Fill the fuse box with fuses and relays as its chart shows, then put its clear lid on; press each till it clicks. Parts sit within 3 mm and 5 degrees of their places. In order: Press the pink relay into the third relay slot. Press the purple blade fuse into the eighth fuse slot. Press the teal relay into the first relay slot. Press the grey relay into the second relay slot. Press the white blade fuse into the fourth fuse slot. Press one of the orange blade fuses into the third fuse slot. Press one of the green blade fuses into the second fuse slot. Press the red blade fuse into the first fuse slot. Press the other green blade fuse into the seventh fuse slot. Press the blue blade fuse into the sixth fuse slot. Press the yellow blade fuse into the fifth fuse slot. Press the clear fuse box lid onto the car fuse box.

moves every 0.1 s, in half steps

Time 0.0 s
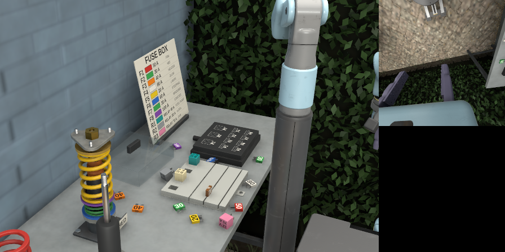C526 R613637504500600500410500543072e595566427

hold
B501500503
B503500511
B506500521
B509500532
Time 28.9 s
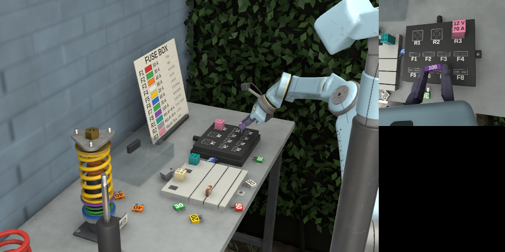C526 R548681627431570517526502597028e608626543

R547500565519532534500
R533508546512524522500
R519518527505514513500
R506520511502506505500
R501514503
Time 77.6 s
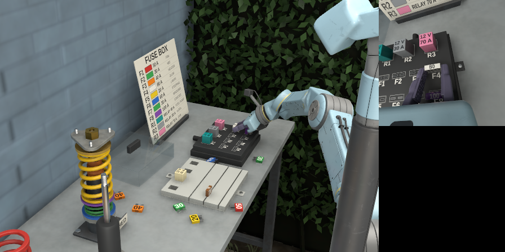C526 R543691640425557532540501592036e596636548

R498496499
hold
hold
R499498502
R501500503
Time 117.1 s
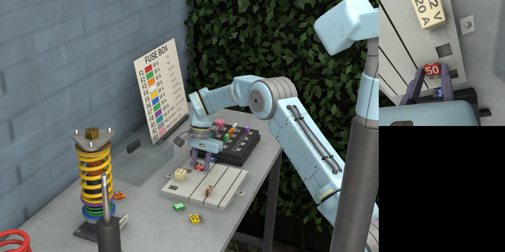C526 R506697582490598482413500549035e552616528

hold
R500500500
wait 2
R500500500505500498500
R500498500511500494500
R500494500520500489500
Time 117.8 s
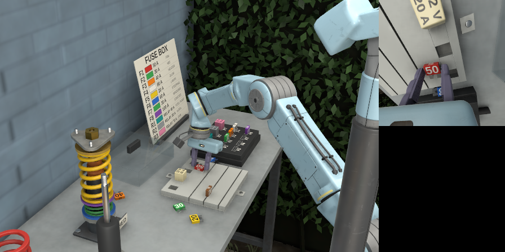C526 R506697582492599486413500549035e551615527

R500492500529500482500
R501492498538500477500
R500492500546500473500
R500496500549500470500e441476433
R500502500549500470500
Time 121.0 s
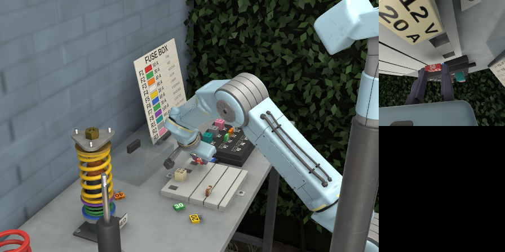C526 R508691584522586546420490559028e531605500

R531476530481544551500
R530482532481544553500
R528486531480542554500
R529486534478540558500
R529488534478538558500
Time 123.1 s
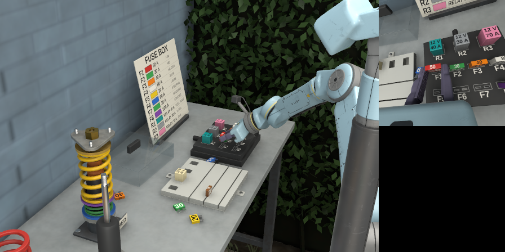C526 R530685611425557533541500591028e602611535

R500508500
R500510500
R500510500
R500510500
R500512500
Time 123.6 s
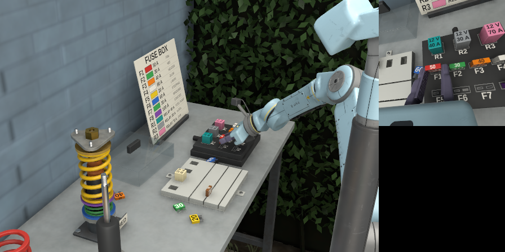C526 R530687611425557533540500591028e603612536

R500512500
R500512500
R499514502
R499516502
hold
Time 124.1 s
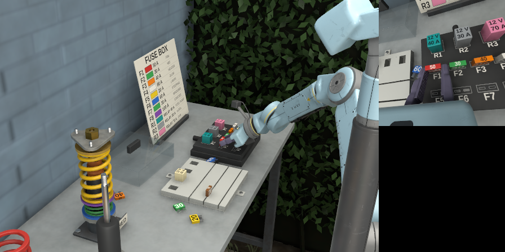C526 R530689611425557533540500592028e604614537

R499512502
hold
hold
R499516502
R499522502
R499526502
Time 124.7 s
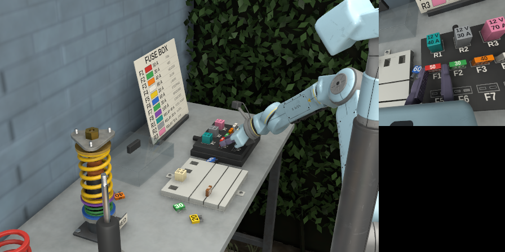C526 R530690611424556533540500592028e604615537

R499530502
R499534502
R499538502
hold
hold
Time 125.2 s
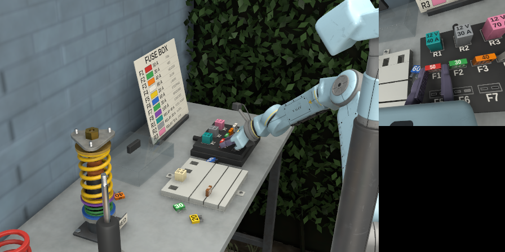C526 R530691611424555533540500592028e606616538

R499516502
R499502502498500495510
R499500502500500496507
hold
R500498500
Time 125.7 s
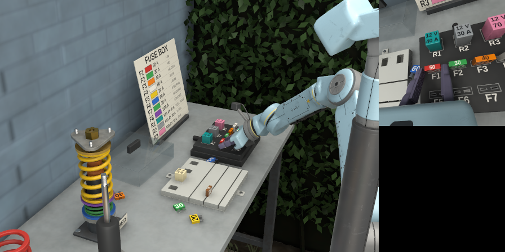C526 R530691611425557533540500592035e604615538

hold
hold
R501500503
hold
R500500500
hold
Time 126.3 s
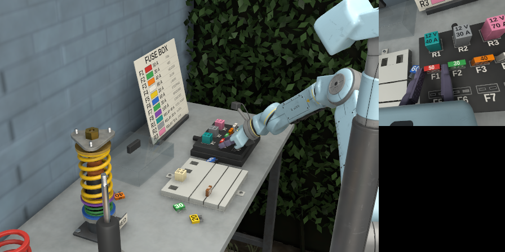C526 R530691612425557533540500592035e604615538

hold
R505498498
R511496494
R518488488498500499500
R515482480495500496504
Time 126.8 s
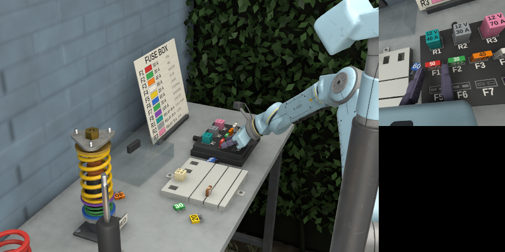C526 R533689610425558533540500591035e605613536

R492480456483504489500
R469482433472508480500
R456486417465510475500
R456492413462514471500
R456496413465516470500
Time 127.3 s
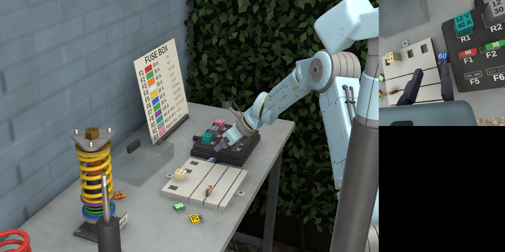C526 R526685592440577521549515586039e583596523

R457498415467516469500
R457502415467516469500
R457504411468518467500
R455506408469520464500
R453506405470520462500e418500447
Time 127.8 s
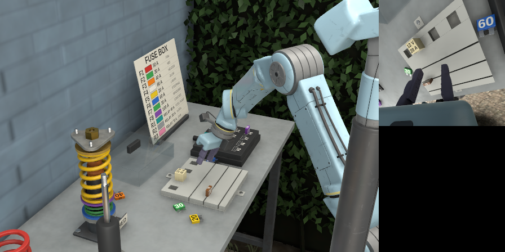C526 R514685568468595503568521571039e557590506

R453510403471520460500
R453514403472522458500
R454516408475522460500
R459520416480520464500
R467522433484516470500
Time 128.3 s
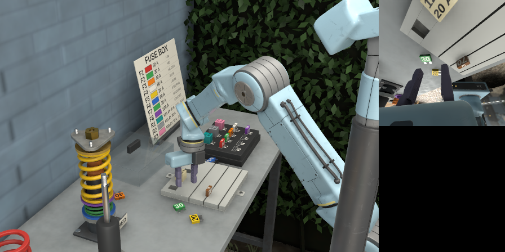C526 R502689542503598483585507552039e537595493

R480526455489510480500e452528480
R488524476494504489500e463524485
R496518490
R498512499
hold
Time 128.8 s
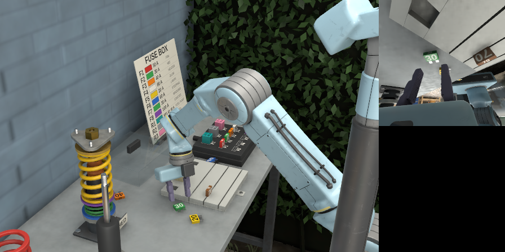C526 R499694535512597477588500547039e529600490

R500502500
hold
hold
R497504501500502500500
R497512501
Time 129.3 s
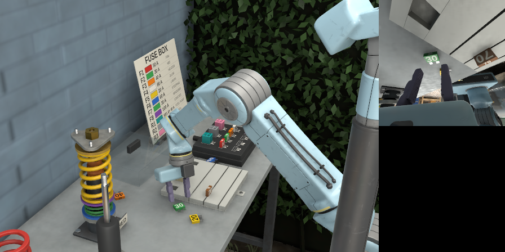C526 R499695536512597477588500547039e529600490

R497520503e484516498
R497526503500502500500e474522494
R496526500
R500522500
R500514500
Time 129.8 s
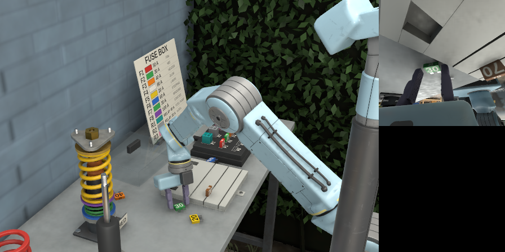C526 R498701536512597477589500546039e525604490

R499508502
R497504501
R498502499
hold
R498500499500500500461
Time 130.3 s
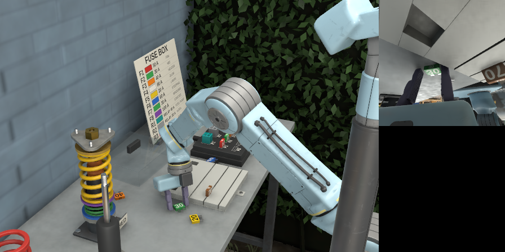C526 R498702536512597477589500546039e524605490

hold
hold
hold
hold
hold
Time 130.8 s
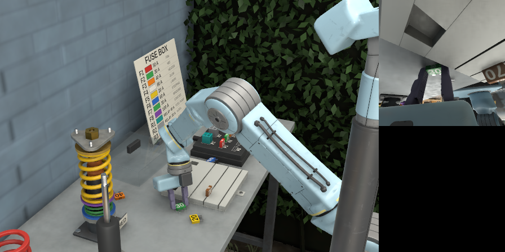C526 R498702536512597477589500546028e524605490

hold
hold
R500494500
R502488501
R505478509503498503500
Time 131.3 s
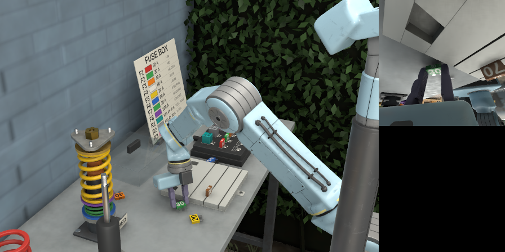C526 R498700536511597477589500546028e525605490

R511468520504496510500
R525464545509492521500
R537468567513488531500
R546470582519486538500
R551474588522486541500
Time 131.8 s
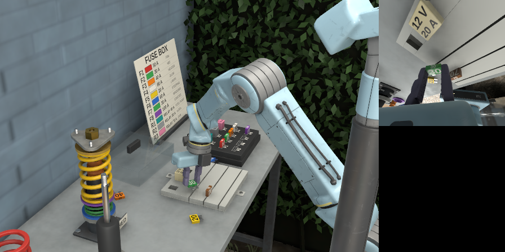C526 R507692552487599489581517556028e538596496

R551478592524484542500
R551482592525484540500
R552484590527484539500
R553484593530486538500
R553484593532486537500
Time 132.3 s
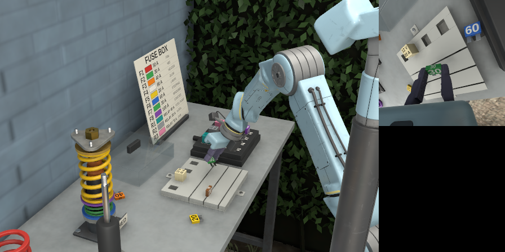C526 R521687578452587508563528572028e562592511

R553486591532486537500
R553486591535488536500
R552488590535490536500
R553488593538490535500
R555488592538492533500
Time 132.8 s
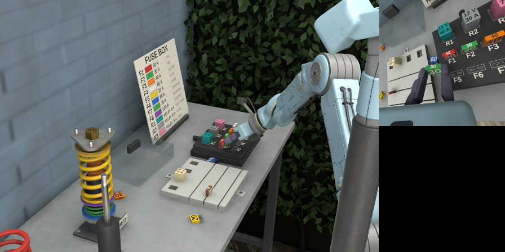C526 R535683604425560527546519586028e588600527

R554490589539494531500
R553492587539494531500e588576549
R548494578534496527500
R541498564530498523500
R524506542520500515500
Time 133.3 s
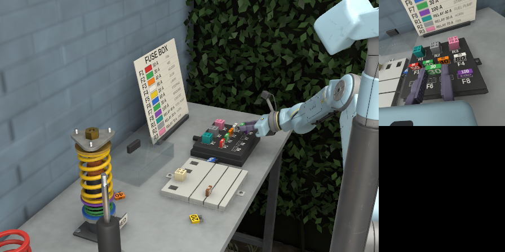C526 R548682625412529538540502592028e608619539

R516516524511500509500
R505516509
R501514503
hold
hold
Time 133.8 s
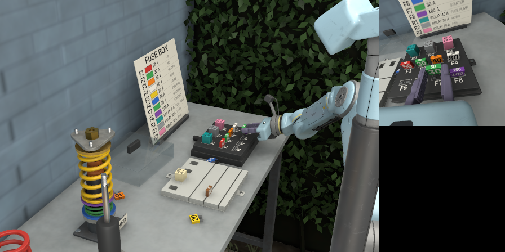C526 R549685627411526539540500592028e611625542

hold
R499504497
R499508497
R501510498
R500508500
R500508500
